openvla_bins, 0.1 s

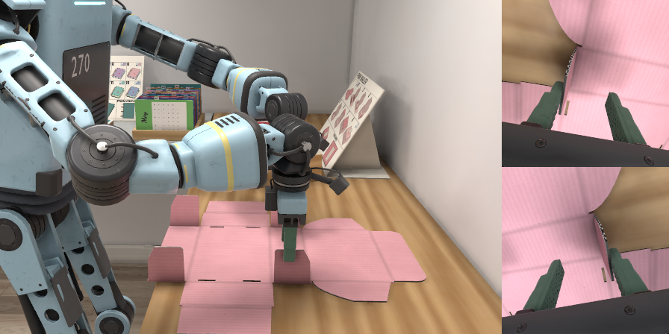R 69 143 921, -1 92 39, -2 39 -92, 57. L 72 79 1117, -1 97 24, -2 24 -97, 53. Base. Camera 494, 1 -95 -31

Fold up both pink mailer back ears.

128 128 129 134 128 128 55 128 129 127 121 128 128 47 128 128 128
